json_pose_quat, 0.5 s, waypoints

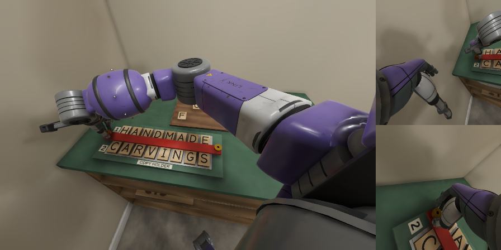R 611 -9 57, 0 0 -100, 97 -24 0, 27, tips 13 24 124, 24 66 124, 6 66 126, -10 43 56. L 445 221 247, 0 0 -100, -100 0 0, 96, tips 15 12 123, 21 -106 124, 4 -106 125, -13 -107 122. Base. Head -40 47. Camera 153 -51 446, 52 -44 -73, -64 -76 0
{"right": {"position": [0.611, -0.009, 0.057], "rotation": [0.001, -0.788, -0.615, 0.002], "gripper": 0.027, "thumb": [0.013, 0.024, 0.124], "index": [0.024, 0.066, 0.124], "middle": [0.006, 0.066, 0.126], "ring": [-0.010, 0.043, 0.056]}, "left": {"position": [0.445, 0.221, 0.247], "rotation": [0.001, 0.707, -0.707, -0.001], "gripper": 0.096, "thumb": [0.015, 0.012, 0.123], "index": [0.021, -0.106, 0.124], "middle": [0.004, -0.106, 0.125], "ring": [-0.013, -0.107, 0.122]}, "base": [0.000, 0.000, 0.000], "head": [-0.700, 0.822]}

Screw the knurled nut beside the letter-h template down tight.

{"right": {"position": [0.611, -0.009, 0.058], "rotation": [0.005, -0.433, -0.901, 0.000], "gripper": 0.029, "thumb": [0.015, 0.024, 0.124], "index": [0.024, 0.068, 0.125], "middle": [0.006, 0.069, 0.126], "ring": [-0.010, 0.040, 0.065]}, "left": {"position": [0.445, 0.222, 0.247]}}
